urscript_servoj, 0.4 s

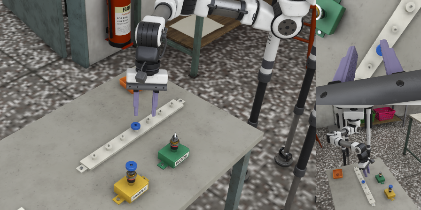R joints 34 98 -82 83 -81 83 -14, 838 134 104, 14 22 -97, 90 -42 4, 38. Torso joints 524. Base. Camera 1287 1010 909, -38 -68 -62, -89 46 4
servoj([0.5888, 1.7190, -1.4379, 1.4558, -1.4094, 1.4570, -0.2494])
rq_move(166)
set_torso([0.524])
set_base([0.000, 0.000, 0.0000])

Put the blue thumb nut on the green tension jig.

servoj([0.4887, 1.7251, -1.5549, 1.2848, -1.4261, 1.5992, -0.4395])
